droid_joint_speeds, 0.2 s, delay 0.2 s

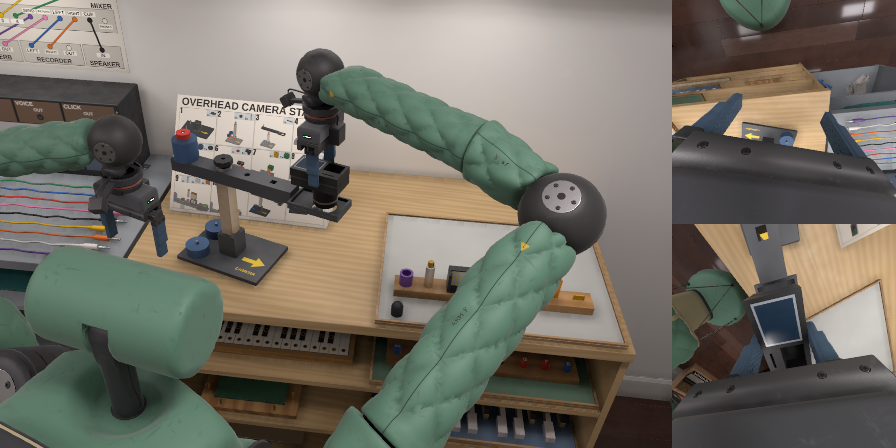R joints 123 22 -95 97 -59 94 -17, 677 60 301, 0 -1 -100, 100 2 0, 58. L joints 139 73 -100 141 128 -102 71, 394 301 237, 0 0 -100, 0 100 0, 110. Torso joints 471. Base. Camera -276 -446 966, 72 36 -59, 45 -89 2

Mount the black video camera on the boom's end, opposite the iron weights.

[-0.02, 0.01, -0.02, 0.03, -0.03, -0.03, 0.01, 0.57, 0.00, 0.01, 0.00, 0.00, -0.01, 0.00, 0.00, 0.00, 0.003, 0.000, 0.000, 0.00]
